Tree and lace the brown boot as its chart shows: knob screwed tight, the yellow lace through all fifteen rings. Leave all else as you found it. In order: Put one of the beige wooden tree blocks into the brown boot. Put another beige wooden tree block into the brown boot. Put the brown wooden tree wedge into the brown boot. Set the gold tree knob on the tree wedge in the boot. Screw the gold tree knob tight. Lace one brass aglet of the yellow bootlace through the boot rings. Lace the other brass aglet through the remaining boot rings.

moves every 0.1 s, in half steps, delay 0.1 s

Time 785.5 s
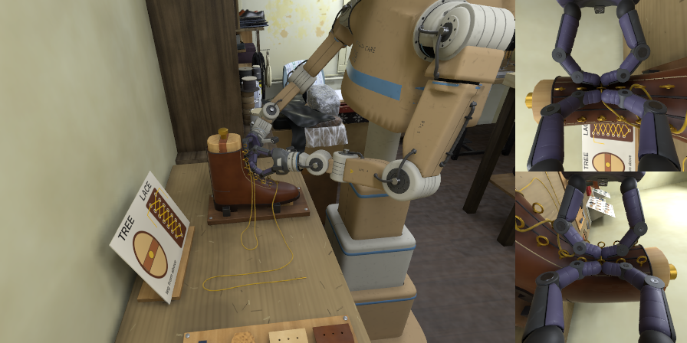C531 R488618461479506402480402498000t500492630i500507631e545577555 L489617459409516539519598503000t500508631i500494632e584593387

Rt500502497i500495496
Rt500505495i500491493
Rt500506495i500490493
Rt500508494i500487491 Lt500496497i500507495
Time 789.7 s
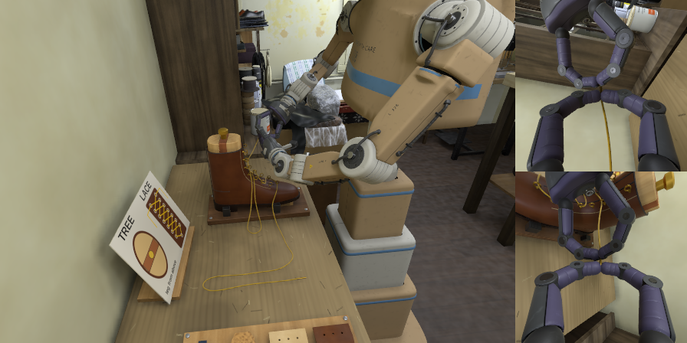C531 R500611496435549443437422505000t500492630i500506630e574571586 L499611494464495593518598512000t500507631i500493632e560584393

Lt500491493i500516489
hold
Rt500506496i500491494 Lt500492494i500514491
Rt500501499i500498499 Lt500494496i500510494
Rt500498500i500502500 Lt500495497i500509495
Rt500496500i500504500
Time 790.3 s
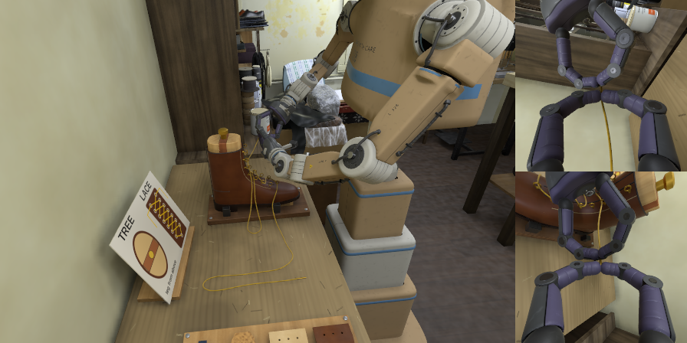C531 R500611496435549443437422505000t500492630i500506630e574571586 L499611494464495593518598512000t500508630i500493632e560584393

Rt500493500i500508500
Rt500495500
hold
hold
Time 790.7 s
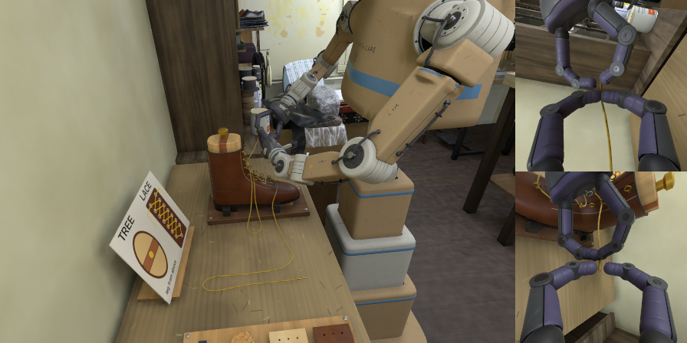C531 R500611496435549442437422505010t500486630i500512630e574571586 L499611494464495593518598512000t500508631i500493632e560584393

R505496504
R508494516
R510494517502500504500 L503496492
R506496495502498514500 L501496478499498502500
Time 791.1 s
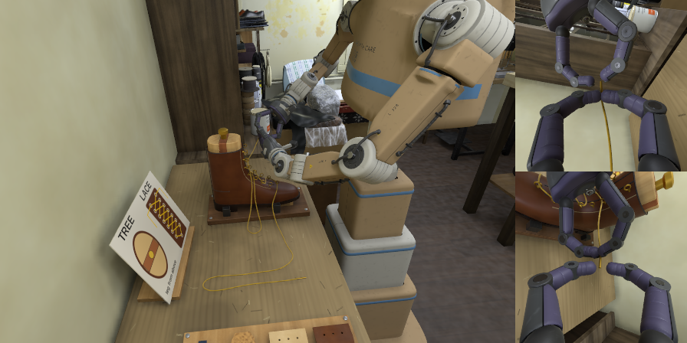C531 R500610497435549443437422505012t500486630i500514630e574569588 L499611494464495593518598512000t500508631i500493632e560584393

R502496467504498522500 L499498457498496503500
R498498444505496528500 L495498435496496505500
R496498430503494530500 L494496422495494506500
R495498425502494528500 L492494418495494506500e506490433
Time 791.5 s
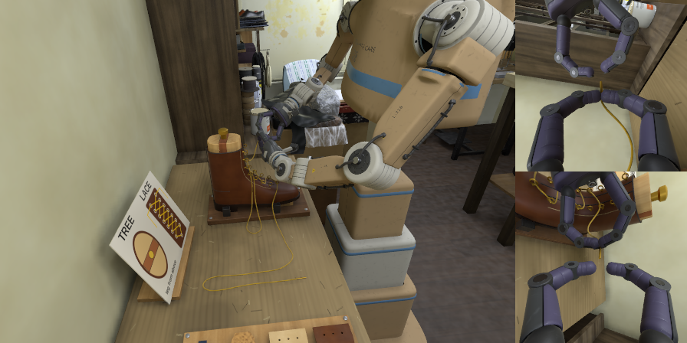C531 R500610492429541442449414501012t500486630i500514630e578576582 L498611486462496592516598511000t500508631i500493632e561584385

R495498425500496527500 L492494418494494505500
R493500424500496527500 L492496418494494505500
R495500425500494524500 L494496419495494506500
R493498424500494524500 L494496419495494506500
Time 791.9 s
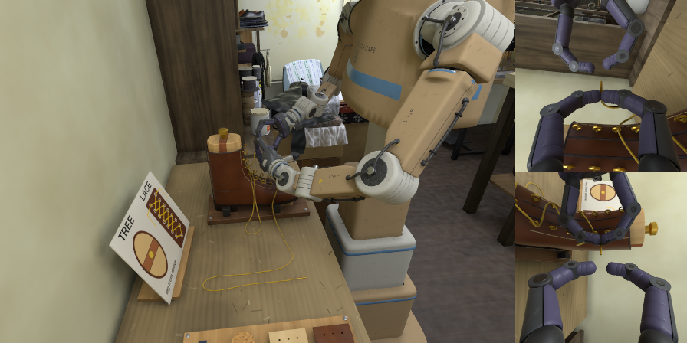C531 R498610476425526440468405499012t500486630i500514630e580587567 L496611468458499591512599507000t500508631i500493632e564582371

R493498424498494523500 L494496419495494506500
R492500425499494522500e479516433 L494496419495494506500
R489500433499496519500e474510437 L491498427494494505500
R480502449498498516500 L481498444495494504500
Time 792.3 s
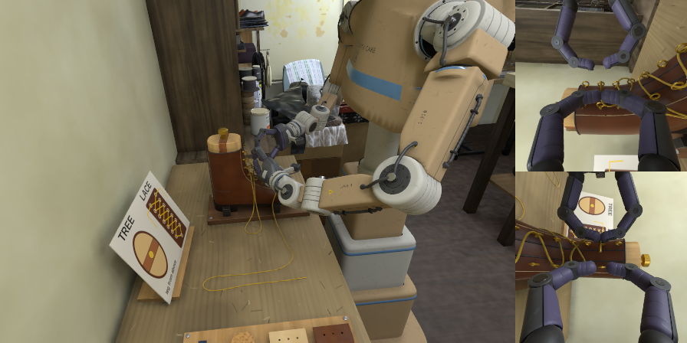C531 R496610459424512436485401499012t500486630i500514630e577592551 L494611450453501588507600503000t500508631i500493632e568578359

R473504466499498512500 L474500464498496503500
R474504489500498507500 L474502489
R479502505 L478500504
hold
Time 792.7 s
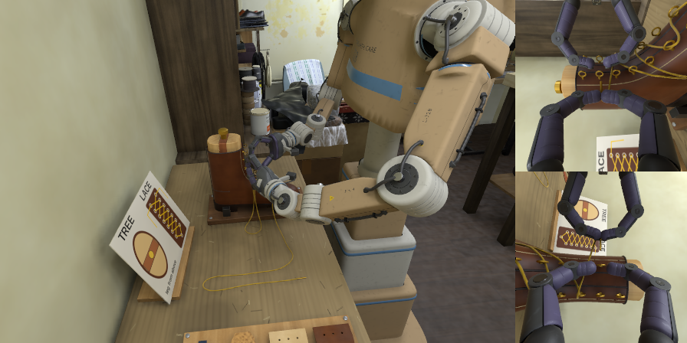C531 R490611450424504435495400499012t500486630i500514630e572593542 L489611441451502587505600501000t500508631i500493632e567576357

hold
hold
hold
L503496512500496500500
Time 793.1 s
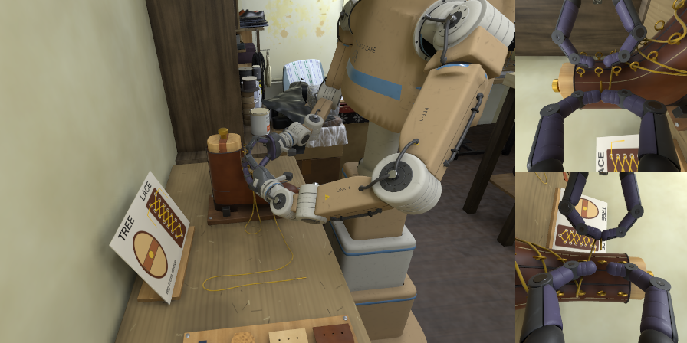C531 R489611451424504435495400499012t500486630i500514630e571593543 L487611441451502587505600501000t500508631i500493632e566576358

R500496503499498502500 L505494521500492500500
L504494518
R503496502500498500500 L505494511
R503496502500496500500 L504496508
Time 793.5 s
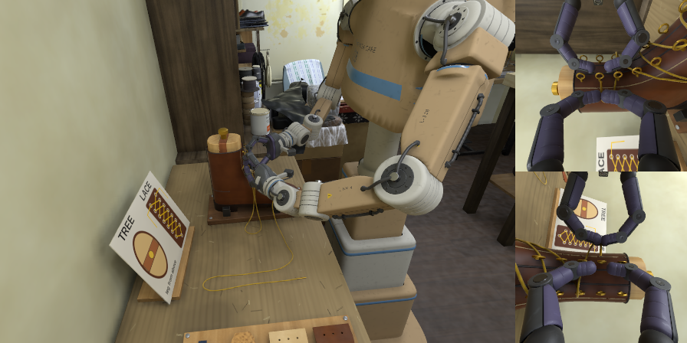C531 R489611451425504434496400500012t500486630i500514630e571592543 L488611444448502585505600501000t500508631i500493632e567578359

L503498510
L504498515
L507496517
L507496517
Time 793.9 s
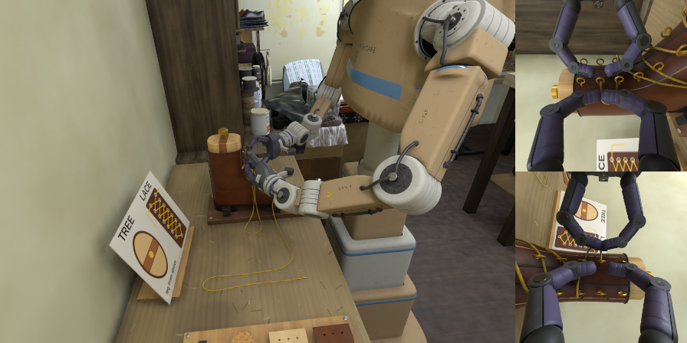C531 R489611451426504433495400499012t500486630i500514630e570592544 L488611446448502585505600501000t500508631i500493632e567578360

L507496515
L504498508
hold
hold
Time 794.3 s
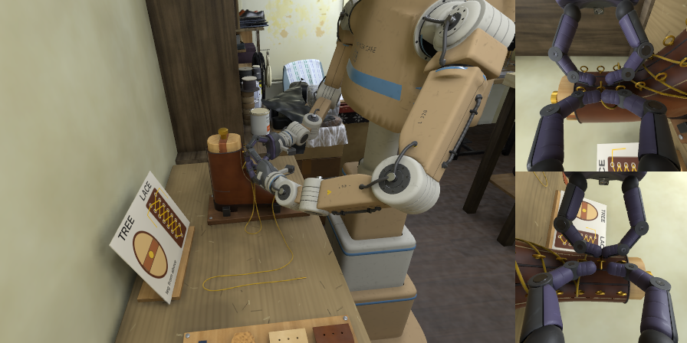C531 R489611451426504433496400500012t500486630i500514630e570592544 L489611449448502585505600501000t500508631i500493632e567579361

hold
R503498500t500506500i500495500
R501498498
hold
Rt500504500i500495500
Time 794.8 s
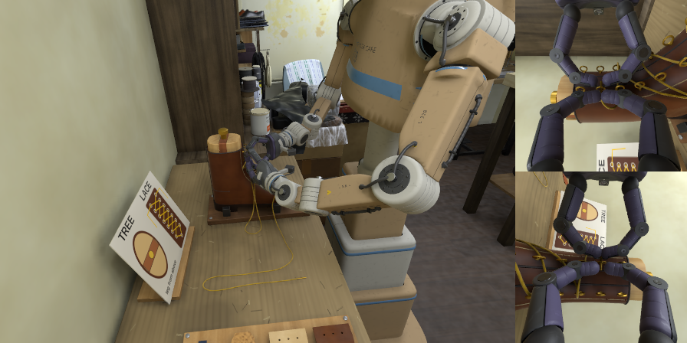C531 R489611451426504433496400500004t500490630i500511631e570592544 L489611449448502585505600501000t500508631i500493632e567579361

Rt500503500i500495500
Rt500503500i500495500
Rt500500499i500498499
Rt500503497i500494496
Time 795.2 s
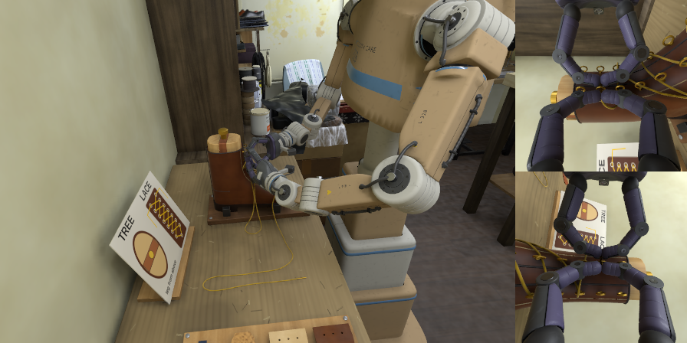C531 R489611451426504433496400500000t500493630i500507631e570592544 L489611449448502585505600501000t500508631i500493632e567579361

Rt500506495i500490493
Ri500490493 Lt500498498i500505496
Rt500507495i500489493 Lt500504499i500497498
Lt500508500i500492499
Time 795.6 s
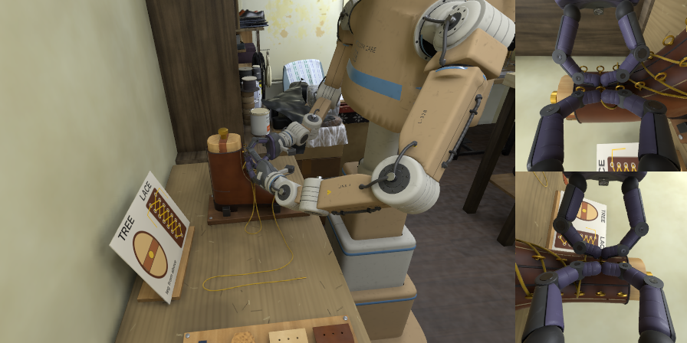C531 R489611451426504433496400500000t500492630i500507630e570592544 L489611449448502585505600501000t500508630i500493632e567579361

Lt500509501i500490500
Lt500506500
Li500496500
Lt500500499i500499500
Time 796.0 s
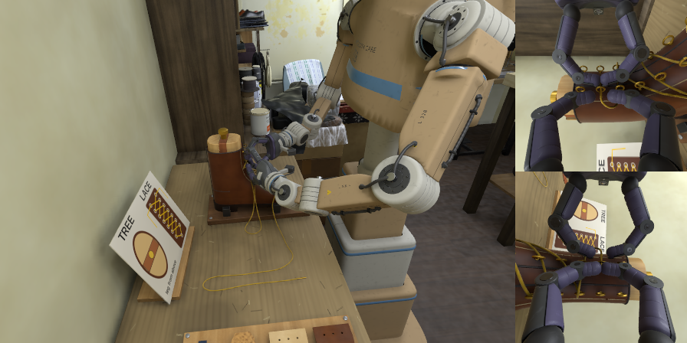C531 R489611451426504433496400500000t500492629i500507630e570592544 L489611449448502585505600501015t500516630i500485631e567579361

R503496502 L504496501
R506496512 L514496501
R510496524500500497500 L526496499
R513496529497502488500 L533496499
R517496527495506477500 L535494503500504500500
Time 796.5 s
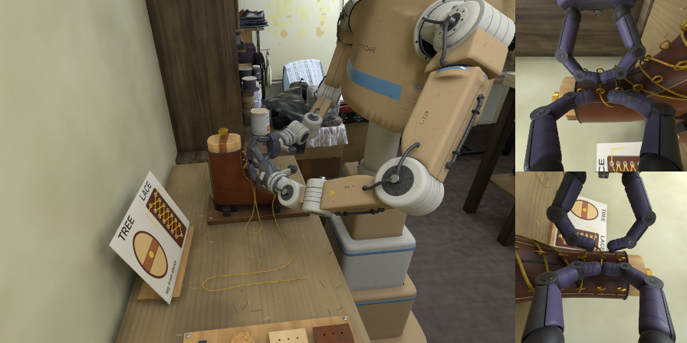C531 R490611453426504433494400500000t500492630i500507630e571592546 L491611448448502585505600501015t500516630i500484631e569579359

R521494530491510464500 L529496518500508500500
R521492530490512456500 L518498533502514501500
R521494530490512456500 L509498539502516501500
R519494528490510459500 L504498542500516500500
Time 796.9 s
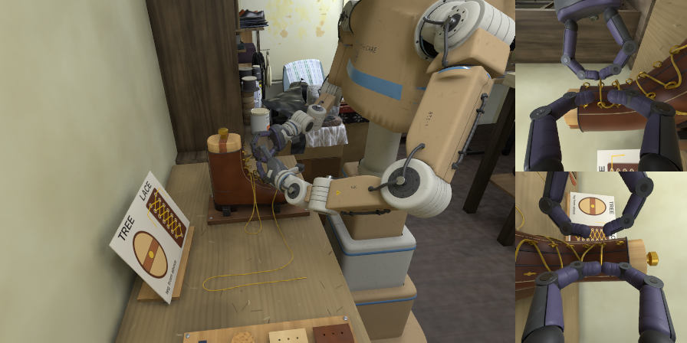C531 R494610460425520437470405506000t500492630i500507630e576592552 L497611452453501588505600501015t500516630i500484631e569579359

R515494521492508470500 L501498540500514500500
R511496513496504482500 L498498533500510500500
R505496506499502492500 L492496524500506500500
L491498516
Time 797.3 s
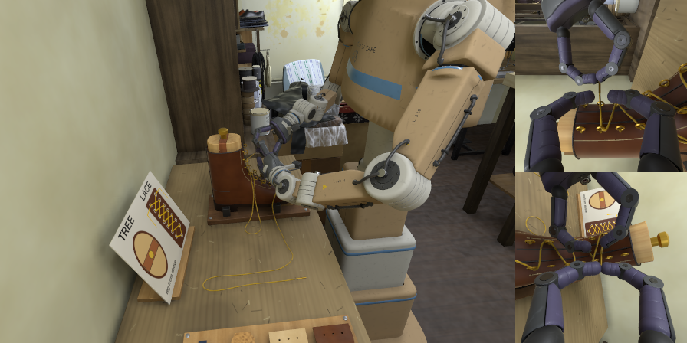C531 R497610464428534440449415514000t500492630i500507630e578591555 L497611460462501592505600501015t500516630i500484631e564579365

L493498507
hold
hold
hold
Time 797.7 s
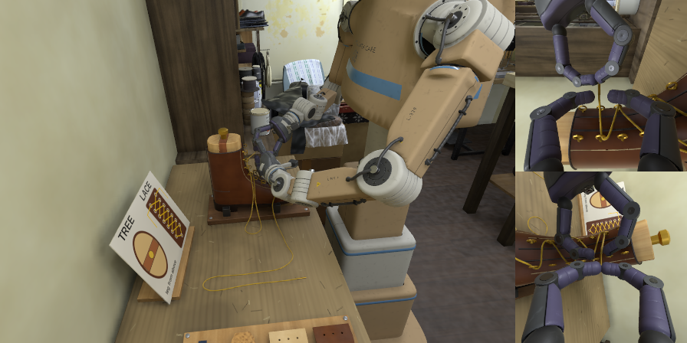C531 R497610465428534440448416514000t500492630i500507630e578591555 L495611462463501593505600501015t500516630i500484631e562579367

R503498500 L504494501
L506492502
hold
hold
hold
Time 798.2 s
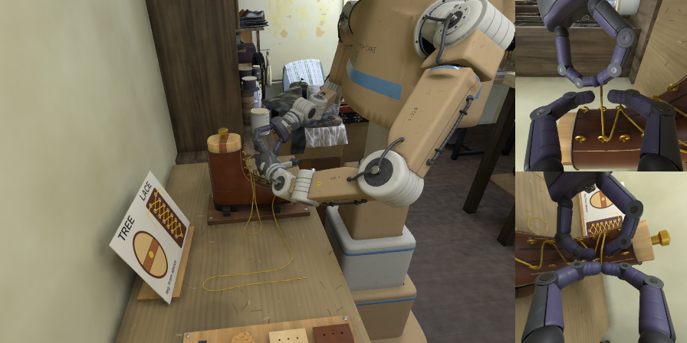C531 R497610464428534440448416514000t500492630i500507630e578591555 L496610462463501593505600501015t500516630i500484631e562579366

Lt500495500i500505500
hold
Li500505500
Lt500497500i500505500
Lt500497500i500505500
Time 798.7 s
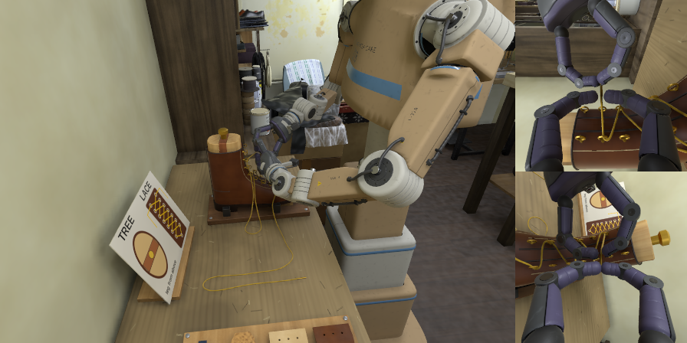C531 R497610464428534440448416514000t500492630i500507630e578591555 L496610462463501593505600501006t500511630i500489631e562579366

Lt500497500i500505500
Lt500497500i500505500
Lt500496500i500505500
Lt500501500i500501499
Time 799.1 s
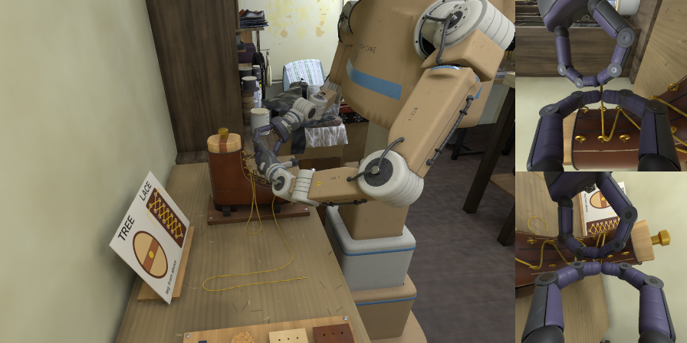C531 R497610464428534440448416514000t500492629i500507630e578591555 L496610462463501593505600501000t500508630i500493631e562579366

Lt500497498i500506496
Lt500496497i500508495
Li500507496
Li500508496
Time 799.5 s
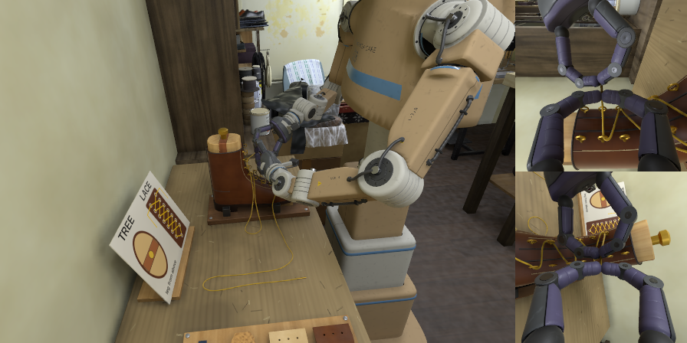C531 R497610465428534440448416514000t500492629i500507630e578591555 L496610462463501593505600501000t500508630i500494631e562579366

Rt500504498i500494497 Lt500495497i500509495
Rt500500501i500499500
Rt500498500i500502500
Rt500495500i500505500
Rt500494500i500507500
hold
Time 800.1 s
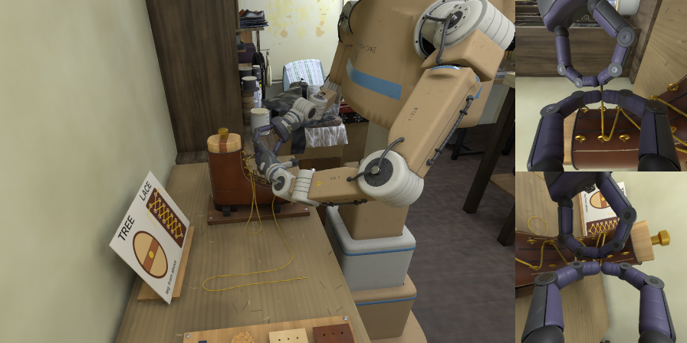C531 R497610464428534440448416514001t500491630i500508630e578591555 L496610462463501593505600501000t500508630i500494631e562579366

hold
Rt500499500
R504498508
R508496520
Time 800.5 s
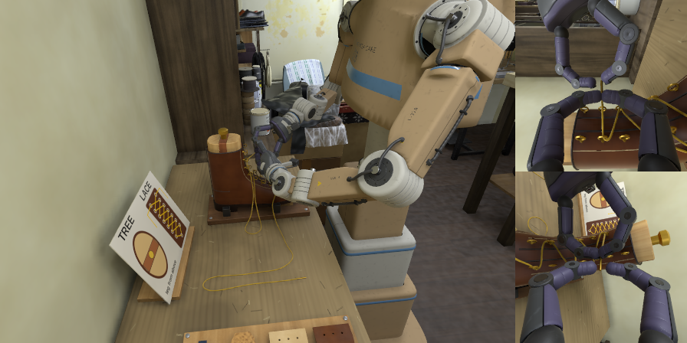C531 R497610464428534440448416514011t500486630i500514630e578591555 L496610462463501593505600501000t500508630i500494631e562579366

R508496523501496506500 L504496498499496502500
R505494511504488518500 L504494495499488502500e513502489
R498492499506478529500 L503488492499476502500
R490488493504466535500 L504486488499464502500
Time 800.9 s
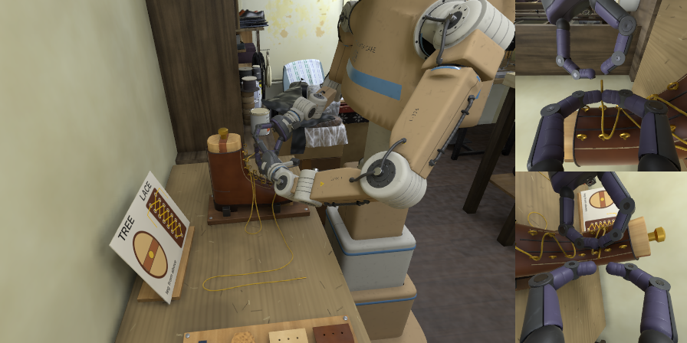C531 R498610468428531438453412511011t500486630i500514630e578589560 L496610462459501591504600501000t500508630i500494631e564579365

R485486489502458538500e437470536 L503484485498456503500t500494496i500510494
R482484487499452539500 L503480482499450504500t500493496i500511493
R481484486497450535500 L501480481499448504500t500492495i500513492
R480484483495450531500 L500482483498448503500t500491495i500514491
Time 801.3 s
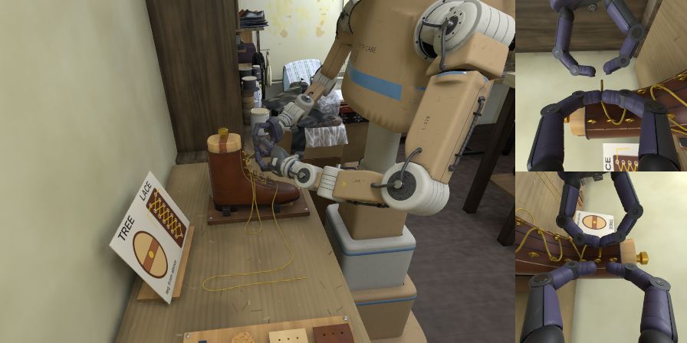C531 R495607465443514419478402499011t500486630i500514630e567584566 L496607458433501574502600500000t500508630i500494631e575585365

R474486484494460525500 L494486484499458502500t500490494i500515490
R469490488494478518500 L481490486500474503500t500490493i500516489
R475492490496490512500 L480494490500488503500t500491494i500514490
R487494493 L491496496t500494496i500510493
